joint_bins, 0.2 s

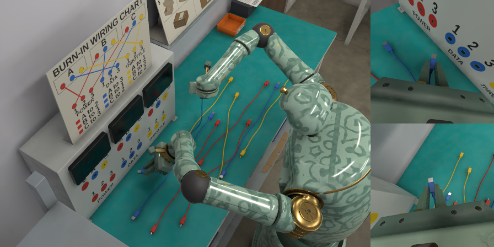R joints 135 30 -118 106 -145 127 -92, 572 -262 182, 27 -61 -74, -91 -42 1, 14. L joints 124 12 -126 91 -140 82 -90, 668 113 74, 61 27 -74, 41 -91 0, 14. Torso joints 176. Base. Camera 279 825 1369, 20 -59 -78, -95 -32 0

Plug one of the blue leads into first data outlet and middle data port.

127 114 141 128 128 125 116 1 131 144 127 144 121 108 119 0 130 128 128 128
